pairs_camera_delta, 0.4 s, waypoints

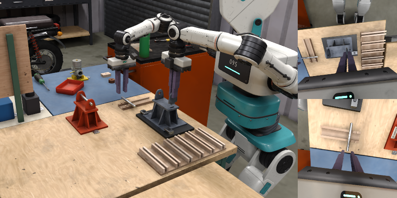R -132 -44 1652, -4 90 43, -82 21 -53, 26. L 99 -20 1390, -5 90 43, 60 37 -71, 6. Camera 1583, 4 -90 -43

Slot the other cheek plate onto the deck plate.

R: position x=+0 y=+0 z=+0 | L: position x=-1 y=+7 z=+4 rotation rx=+0.0 ry=+2.1 rz=+0.9 grip=-6
